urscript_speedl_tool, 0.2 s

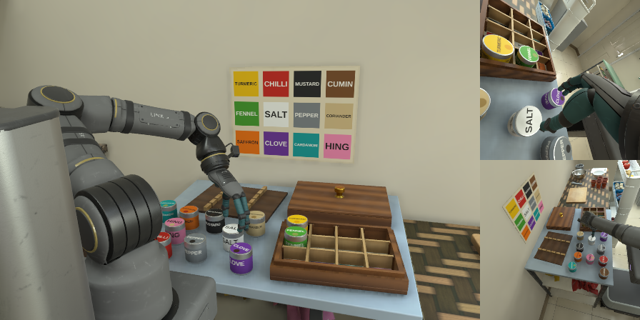R -25 384 770, 1 100 0, 51 0 -86, 68, tips 13 -1 105, 18 80 106, 3 79 105. Base. Camera 478, -1 30 95, 100 3 0

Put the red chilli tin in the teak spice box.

speedl(in_tool([-0.185, -0.114, 0.003, 0.01, 0.02, 0.05]), a=5)
rq_move(38)
set_thumb([0.000, 0.000, 0.000])
set_index([0.000, 0.000, 0.000])
set_middle([0.000, 0.000, 0.000])
set_base([0.000, 0.000, 0.00])
